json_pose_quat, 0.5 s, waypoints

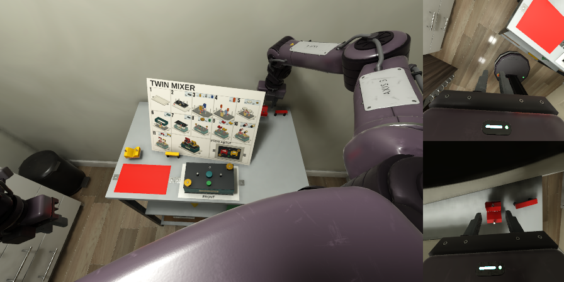R 568 -499 73, 9 -6 -99, -57 -82 0, 54. L 341 301 192, 0 0 -100, 1 -100 0, 24. Base. Head -24 57. Camera 120 -29 689, 50 -22 -84, -40 -92 0
{"right": {"position": [0.568, -0.499, 0.073], "rotation": [0.015, 0.954, -0.296, 0.052], "gripper": 0.054}, "left": {"position": [0.341, 0.301, 0.192], "rotation": [0.001, -1.000, -0.004, 0.001], "gripper": 0.024}, "base": [0.000, 0.000, 0.000], "head": [-0.415, 0.994]}

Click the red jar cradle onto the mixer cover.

{"right": {"position": [0.566, -0.498, 0.031], "rotation": [0.015, 0.952, -0.300, 0.051]}}
